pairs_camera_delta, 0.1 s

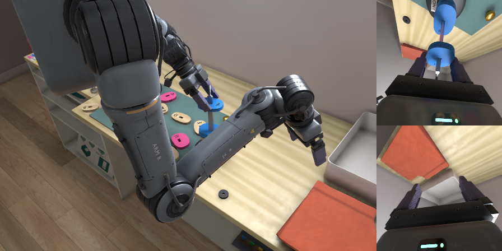R 316 58 909, 39 61 69, -37 -59 72, 94. L 75 -80 1159, 59 74 32, 41 -62 67, 59. Base. Camera 948, -7 -75 -65

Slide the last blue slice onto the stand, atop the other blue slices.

R: position x=+0 y=+0 z=+0 | L: position x=+2 y=+31 z=+26 rotation rx=+0.2 ry=-0.6 rz=+0.5 grip=-4 | base forward=+0 left=+0 turn_left=+0.0
